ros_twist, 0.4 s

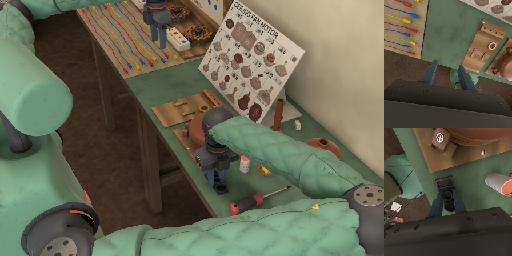R 528 -2 17, 0 0 -100, 100 -5 0, 24. L 586 504 198, 0 -1 -100, 7 -100 0, 50. Camera 59 -757 963, 35 68 -65, 89 -46 -1

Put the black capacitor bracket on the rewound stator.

right_twist: {linear: {x: 0.003, y: 0.002, z: 0.037}, angular: {x: 0.00, y: 0.00, z: 0.09}}
right_gripper: {position: 0.000}
left_twist: {linear: {x: 0.000, y: 0.000, z: 0.000}, angular: {x: 0.00, y: 0.00, z: 0.00}}
left_gripper: {position: 0.050}
